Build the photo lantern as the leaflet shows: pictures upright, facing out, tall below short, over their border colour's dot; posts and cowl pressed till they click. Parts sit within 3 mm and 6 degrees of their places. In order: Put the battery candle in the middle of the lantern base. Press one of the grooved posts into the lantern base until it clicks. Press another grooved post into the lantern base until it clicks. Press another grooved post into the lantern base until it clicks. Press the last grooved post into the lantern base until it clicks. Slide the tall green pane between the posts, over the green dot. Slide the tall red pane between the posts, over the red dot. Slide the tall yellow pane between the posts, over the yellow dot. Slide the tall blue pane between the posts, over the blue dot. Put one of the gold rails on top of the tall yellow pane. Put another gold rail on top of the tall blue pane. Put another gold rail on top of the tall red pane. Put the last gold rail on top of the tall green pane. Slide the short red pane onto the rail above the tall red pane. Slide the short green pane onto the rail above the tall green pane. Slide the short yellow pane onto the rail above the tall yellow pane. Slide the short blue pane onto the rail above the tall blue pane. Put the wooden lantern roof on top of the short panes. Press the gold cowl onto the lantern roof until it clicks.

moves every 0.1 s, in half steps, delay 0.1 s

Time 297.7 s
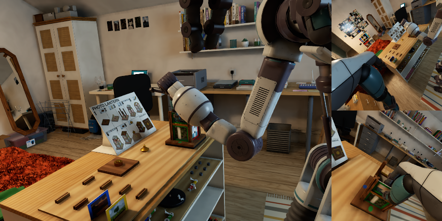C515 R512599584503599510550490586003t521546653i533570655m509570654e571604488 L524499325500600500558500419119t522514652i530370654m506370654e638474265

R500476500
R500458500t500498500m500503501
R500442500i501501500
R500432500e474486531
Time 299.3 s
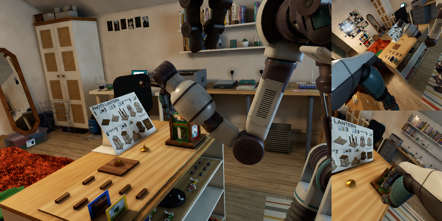C515 R496584547501600509512491599022t521537653i534579655m510580655e574605483 L524499325500600500558500419119t522514652i530370654m506370654e638474265

R454526395494466499500e523506493
R453526397494468499500e517504490
R455524399496468499500e514504486
R455526397496468499500e512504489
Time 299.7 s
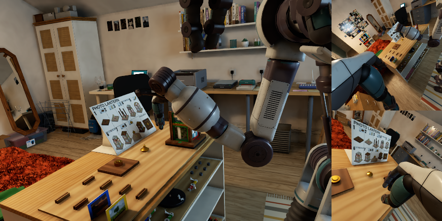C515 R486589526500600508489492599022t521537653i534579655m510580655e579607482 L524499325500600500558500419119t522514652i530370654m506370654e638474265

R454524395496466501500e507502495
R453524397494466501500e502500500
R453526397494466499500e497500490
R453524397496468499500e494498487
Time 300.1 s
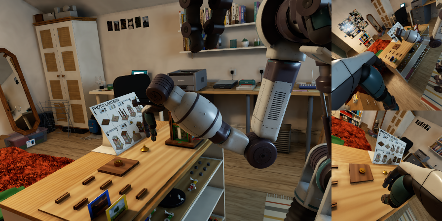C515 R477594504499600506466494594022t521537653i534579655m510580655e581607480 L524499325500600500558500419119t522514652i530370654m506370654e638474265

R454524395496468499500e486496512
R453524397496466501500e484496516
R453526399496466501500e484496500
R453526397494466499500e483496478
